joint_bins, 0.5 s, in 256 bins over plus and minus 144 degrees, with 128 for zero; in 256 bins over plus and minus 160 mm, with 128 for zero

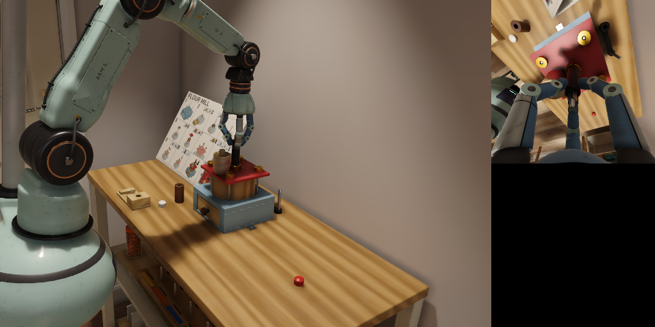R joints -8 18 95 -1 60 65, 481 65 236, -2 0 -100, 53 -84 -1, 18, tips 0 -17 146, 14 8 146, -15 9 146. Torso joints 283. Base. Camera -203 -941 641, 54 76 -36, 82 -57 5

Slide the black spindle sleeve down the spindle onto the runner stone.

128 129 129 128 127 128 6 128 127 129 129 127 128 128 127 128 128 128 128 128
